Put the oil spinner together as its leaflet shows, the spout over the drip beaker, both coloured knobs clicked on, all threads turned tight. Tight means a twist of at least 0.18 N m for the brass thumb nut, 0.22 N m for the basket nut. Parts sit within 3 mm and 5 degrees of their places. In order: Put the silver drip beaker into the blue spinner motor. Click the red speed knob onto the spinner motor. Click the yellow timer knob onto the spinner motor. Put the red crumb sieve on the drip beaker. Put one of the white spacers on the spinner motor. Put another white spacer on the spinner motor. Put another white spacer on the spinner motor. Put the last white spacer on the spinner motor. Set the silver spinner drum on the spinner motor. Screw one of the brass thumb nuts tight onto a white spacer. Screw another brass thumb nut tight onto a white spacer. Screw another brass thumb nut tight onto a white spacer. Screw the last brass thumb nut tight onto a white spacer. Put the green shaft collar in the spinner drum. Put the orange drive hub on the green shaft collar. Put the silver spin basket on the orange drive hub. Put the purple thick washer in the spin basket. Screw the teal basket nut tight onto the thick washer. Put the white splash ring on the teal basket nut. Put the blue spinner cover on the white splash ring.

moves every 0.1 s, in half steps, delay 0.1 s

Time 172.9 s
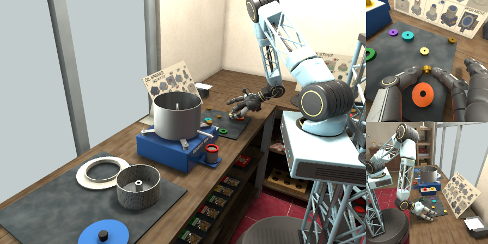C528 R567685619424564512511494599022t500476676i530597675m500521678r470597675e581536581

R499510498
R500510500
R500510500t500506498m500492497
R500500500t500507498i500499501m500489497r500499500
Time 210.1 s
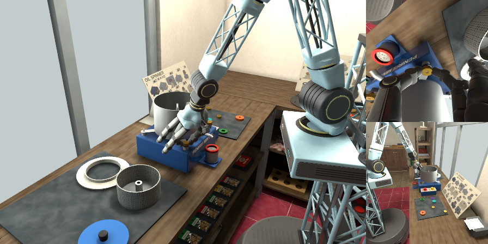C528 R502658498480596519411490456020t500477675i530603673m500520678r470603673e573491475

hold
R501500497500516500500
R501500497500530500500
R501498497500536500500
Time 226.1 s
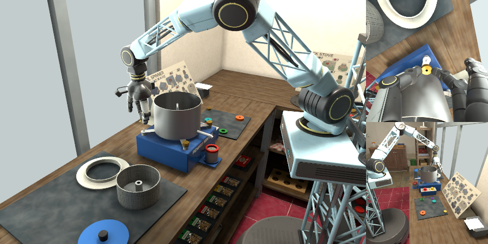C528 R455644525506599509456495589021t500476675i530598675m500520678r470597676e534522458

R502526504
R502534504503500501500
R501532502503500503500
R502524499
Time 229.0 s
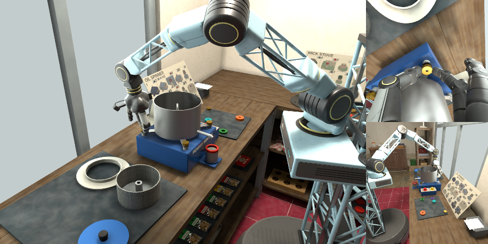C528 R455656525516597519454490588024t500475675i530598675m500523678r470597676e525535451

R481498486505500491500t500498500m500501500
R474498480504500494500t500499500
R486498471
R503500471i500512493m500502500r500512493
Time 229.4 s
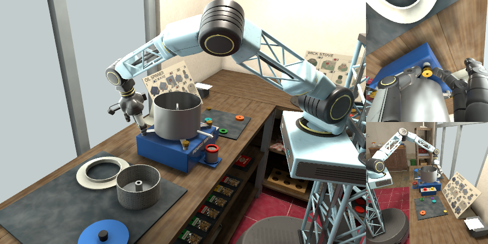C528 R451656523521595522454490588027t500474675i530598675m500523678r470597676e523539450

R525498492t500499500i500516490r500519488
R539500516i500516490r500520487
R554500529i500513491r500513491
R556504529i500508494m500492499
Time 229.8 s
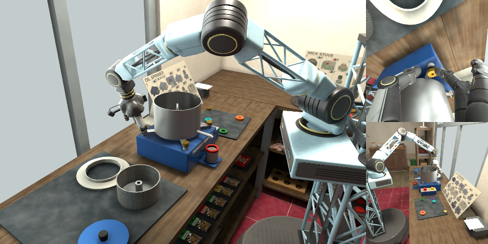C528 R454655520521595523453489588036t500473676i530612667m500532679r470614666e526537447

R522504541m500490499e494500516
R482500555i500502498r500501499
R461500532i500503497m500499500r500503497
R456500493i500504497m500501500r500504497
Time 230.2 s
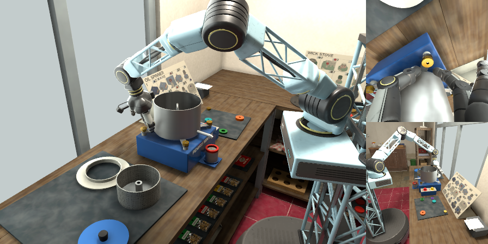C528 R458656531521595522454490588028t500473676i530619661m500524678r470620661e524537452

R447500472i500504497
R443502472r500502498
R478502464t500508498
R521498446t500507499
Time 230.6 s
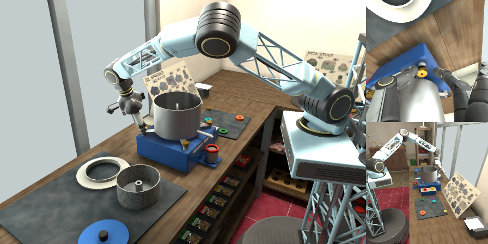C528 R449656526522595523453490588034t500468677i530624658m500525678r470623658e521541452

R542498465t500502500r500501499
R546500506i500500499r500501499
R554502529e515478500
R556502529t500499500i500502498m500492499e513482501
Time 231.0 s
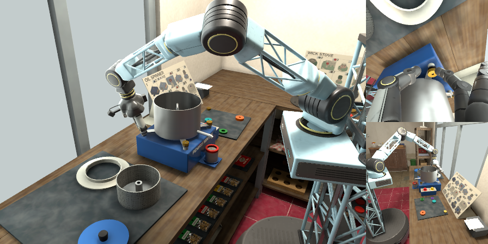C528 R456655522521595523453489588037t500473676i530622659m500533679r470624657e526535448

R521502539i500503497m500490498
R480502556i500503497m500494499
R460502534i500505496m500499500
R456500493m500501500
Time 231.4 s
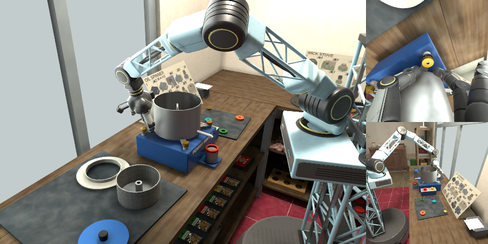C528 R458656531521595522454490588029t500472676i530620661m500524677r470624657e524537453

R450498474i500505496
R445500473t500506499i500504497
R478502464t500509498i500502498
R519500447t500508498
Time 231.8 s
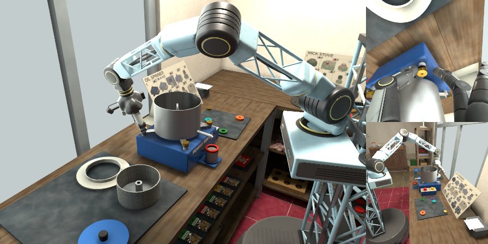C528 R448656525522595523453490588032t500469676i530625657m500525678r470624657e521541451

R541498468t500502500
R546498506e521476487
R554502529m500498500e516478496
R557504526t500499500m500493500
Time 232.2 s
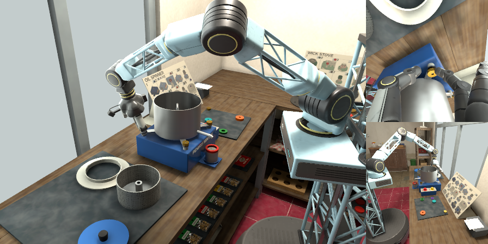C528 R454655521520595523453489588035t500473676i530623659m500532678r470624657e525537447

R521504539m500491499
R480502556
R460500534m500499500
R456500493m500501500
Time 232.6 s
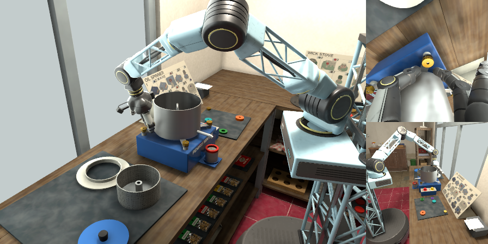C528 R459656529521595522453490588029t500472676i530623659m500524678r470624657e525536451

R450498474
R445500473t500506499
R478502464t500509498
R519500447
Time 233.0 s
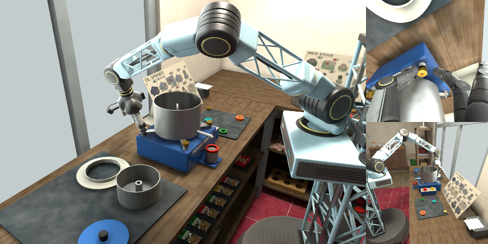C528 R449656526522595523453490588034t500468677i530623659m500525678r470624657e521541452

R540498466t500502500e527478467
R546498506t500499500e521478487
R554500529
R556502530m500492499
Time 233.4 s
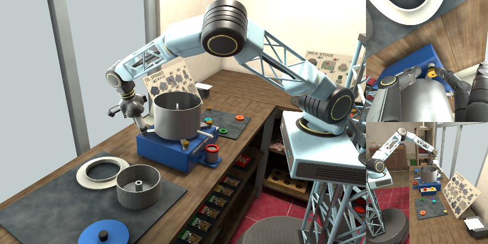C528 R454656520520595523453489587036t500473676i530623659m500533679r470624657e525537447

R521502539m500490498
R480502556
R460500534m500499500
R456500495
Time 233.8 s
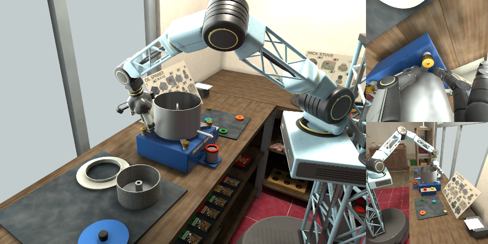C528 R459656529521595522453490588029t500472676i530623659m500524678r470624657e525536451

R450500474
R445500473t500507499m500501500
R477500462t500509498e501512476
R519498447t500508498
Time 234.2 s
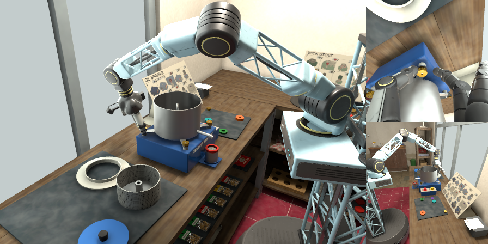C528 R449656526522595523453490588034t500467677i530623659m500525678r470624657e521541452

R542498465t500502499
R547500508
R554502529t500499501
R558504523t500499501m500492499
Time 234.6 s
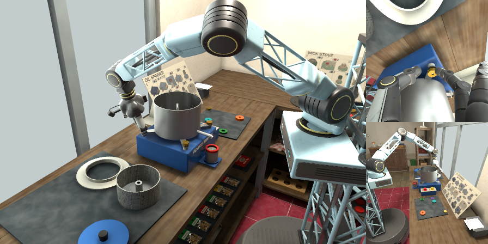C528 R454656521520595523453489588036t500474675i530623659m500532679r470624657e525537447

R536502509m500490499
Rm500493499
Rm500499500
R500500500
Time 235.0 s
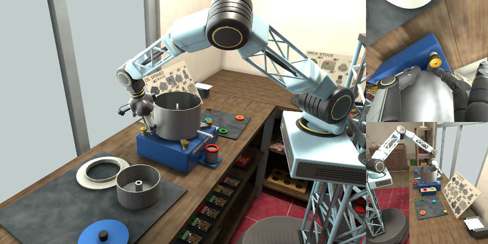C528 R462656524521595522453489588028t500472676i530623659m500524678r470624657e528533447

R498500505m500502500
R485500532
R469500554
R459502532
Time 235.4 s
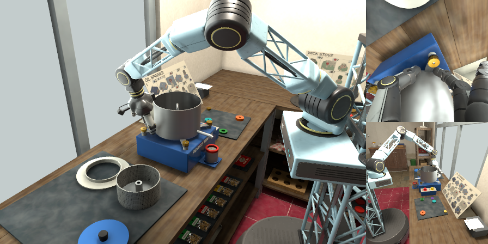C528 R461656526521595523453489588029t500472676i530623659m500525678r470624657e527534449

R455500491
R450500474
R445500473t500507498e483530492
R477502462t500509497
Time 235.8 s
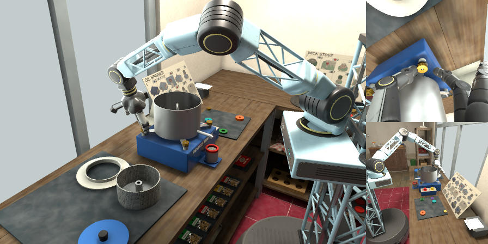C528 R452656527522595522453490588037t500465678i530623659m500525678r470624657e522539453

R518500445t500509497
R540498466t500503499
R546500507t500500501
R553502528t500498501
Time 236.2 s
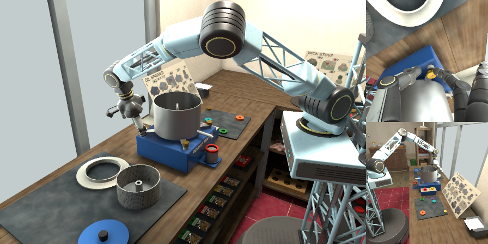C528 R453656520520595523453489588032t500474675i530623659m500529678r470624657e525537447

R557504526m500493500
R521502539m500491499
R481500558
R460500534m500499500e471530523
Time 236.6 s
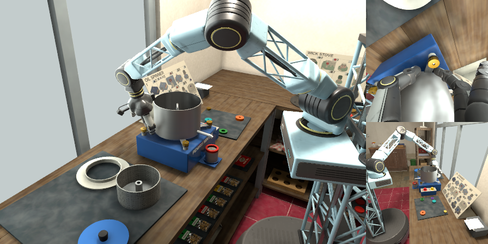C528 R461656526521595523453489588030t500472676i530623659m500526678r470624657e527534449

R456500493m500501500
R450500474
R445502473t500507499
R477502462t500509498
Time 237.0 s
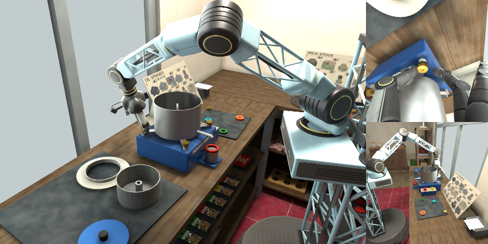C528 R450656526522595522453490588036t500466677i530623659m500525678r470624657e521541452

R519500447t500509498
R541498468t500502499
R546500507
R553502528
